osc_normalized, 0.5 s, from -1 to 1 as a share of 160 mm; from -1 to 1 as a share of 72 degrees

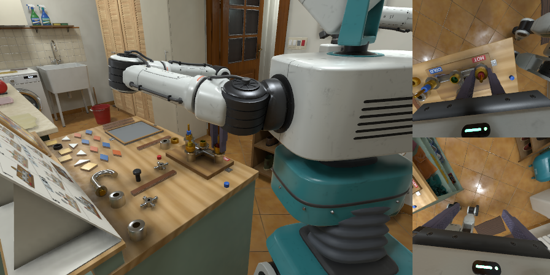R 383 -216 259, 0 0 -100, 0 -100 0, 128. L 383 208 83, 0 0 -100, -89 -46 0, 36. Base. Camera -369 389 481, 89 -16 -42, -18 -98 -2

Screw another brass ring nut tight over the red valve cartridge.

[0.000, 0.000, 0.000, 0.000, 0.000, 0.000, -1.00, 0.000, 0.000, 0.006, 0.001, -0.005, -0.819, 0.62, 0.000, 0.000, 0.000]
